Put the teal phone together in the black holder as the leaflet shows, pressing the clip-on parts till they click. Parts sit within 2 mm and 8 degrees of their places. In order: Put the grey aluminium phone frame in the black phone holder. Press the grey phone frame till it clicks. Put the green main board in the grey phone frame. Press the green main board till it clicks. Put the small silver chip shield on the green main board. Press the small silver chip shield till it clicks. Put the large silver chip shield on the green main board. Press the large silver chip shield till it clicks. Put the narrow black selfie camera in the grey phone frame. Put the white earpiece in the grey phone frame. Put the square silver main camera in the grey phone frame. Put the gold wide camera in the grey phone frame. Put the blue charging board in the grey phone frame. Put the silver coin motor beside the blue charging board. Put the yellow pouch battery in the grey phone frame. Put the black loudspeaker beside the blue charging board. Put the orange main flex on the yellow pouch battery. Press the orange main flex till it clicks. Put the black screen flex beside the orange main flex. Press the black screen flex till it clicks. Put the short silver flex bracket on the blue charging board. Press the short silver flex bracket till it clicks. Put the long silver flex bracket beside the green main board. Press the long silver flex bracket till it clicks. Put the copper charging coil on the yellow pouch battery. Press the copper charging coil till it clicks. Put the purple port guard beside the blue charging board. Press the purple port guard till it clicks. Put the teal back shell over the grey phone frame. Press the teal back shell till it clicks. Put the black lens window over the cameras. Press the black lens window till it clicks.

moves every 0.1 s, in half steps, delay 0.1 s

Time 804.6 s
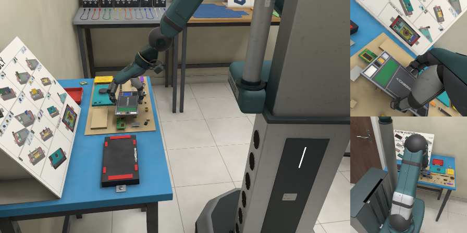C532 R462619475500600501400500491068t516505624i521588626m504588625e548500486

B460500510
Rt499508500 B450499513
B442499514
B438499512
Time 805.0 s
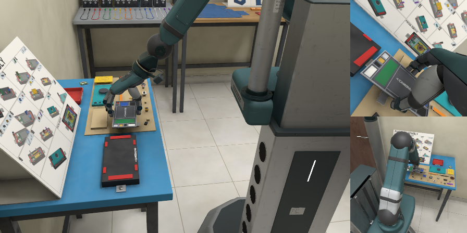C532 R463619454500600501401500488068t515505624i521588626m504588625e549500470

B438499511
B442499511
B449499509
B458499507
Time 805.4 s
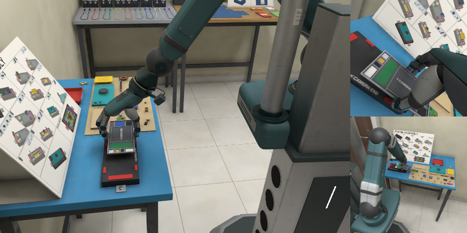C532 R465619424500600501401500485068t515505624i521588626m504588625e550500442

B471499504
B486500501
hold
hold
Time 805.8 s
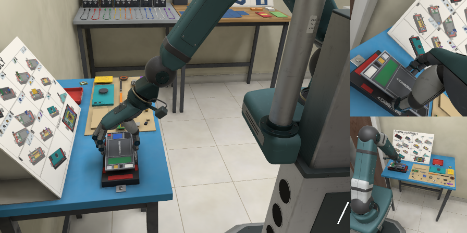C532 R466619412500600501401500484068t515505624i521588626m504588625e551500428

hold
hold
hold
R500510500
